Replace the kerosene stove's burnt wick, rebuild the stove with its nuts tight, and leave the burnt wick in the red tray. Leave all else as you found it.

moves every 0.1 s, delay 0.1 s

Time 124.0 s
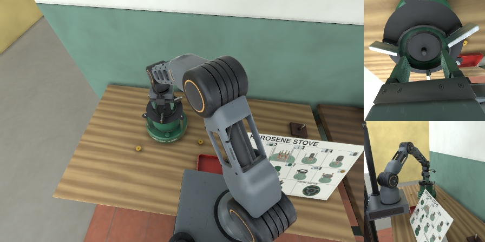C559 R476656366500600500600500494070e513560305 E509558

R501514502500501500524
R500508500
R500504500
R500501500
hold
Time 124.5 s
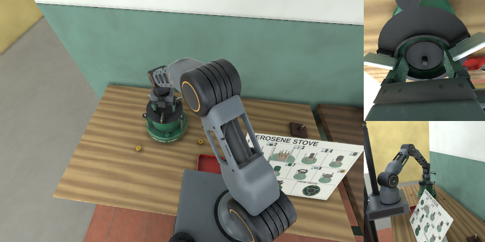C559 R476661367500600500600500493087e511564308 E509558

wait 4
R500498499
R500491499
R500483500
R500480500
R500484500
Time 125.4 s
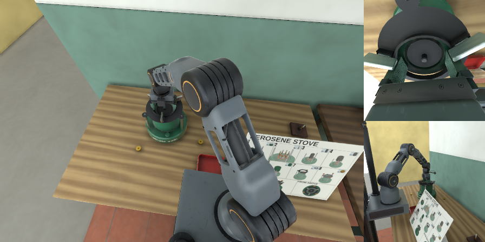C559 R476658367500600500600500493088e512562307 E509558

R500491501
hold
R500498500
hold
hold
hold
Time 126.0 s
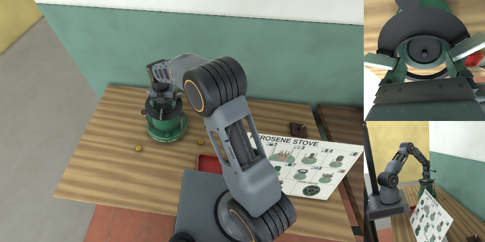C559 R476654367500600500600500493088e513561306 E509558

R517497501
R534494503
R546493505
R551493506
R553494506
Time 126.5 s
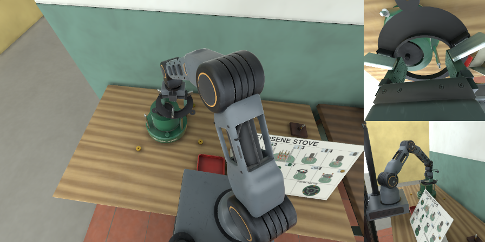C559 R491653369500600500600500493088e519557306 E509558

R554495505
R554499505
R553504505
R550513505500500500500
R546523505
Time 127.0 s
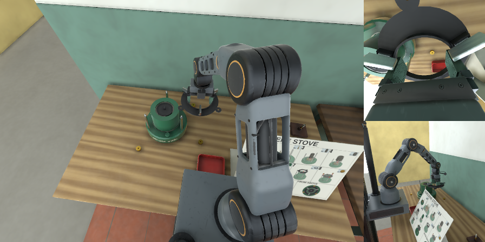C559 R520653372500600500600500494088e532553306 E509558

R538534504
R529542502
R520547501
R513550501
R508552501
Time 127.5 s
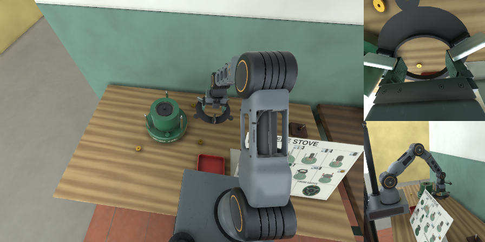C559 R537675374500600500600500494088e540562316 E509558

R505552500
R503548499
R501542499
R499530500
R499518500
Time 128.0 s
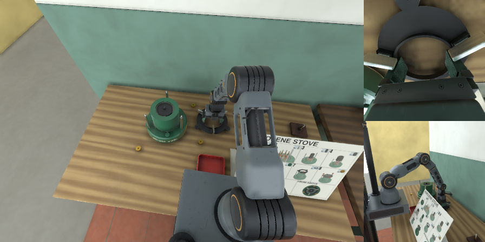C559 R540702374500600500600500493088e541581327 E509558

R499507500
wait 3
R500503499500500500490
R500503499500500500490
R500503499500500500490
hold
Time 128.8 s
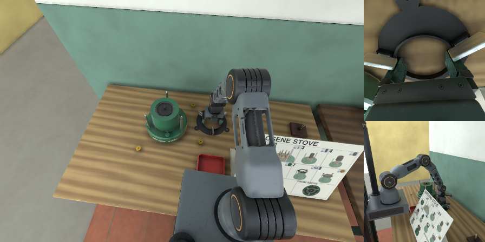C559 R540704375500600500600500493088e541584329 E509558

hold
R499503499499500499489
R499503499
hold
hold
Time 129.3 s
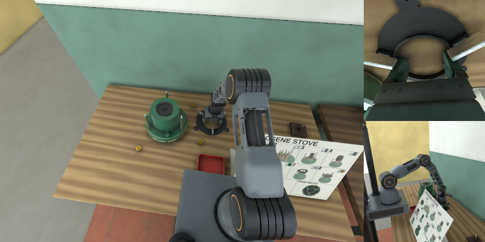C559 R540704375500600501600500494078e541584329 E509558

hold
hold
hold
hold
hold
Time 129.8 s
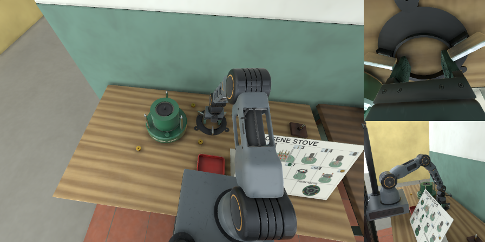C559 R540704375500600501600500494070e541584329 E509558

R499487499
R499471499499500500462
R497457500
R494451499
R486450499
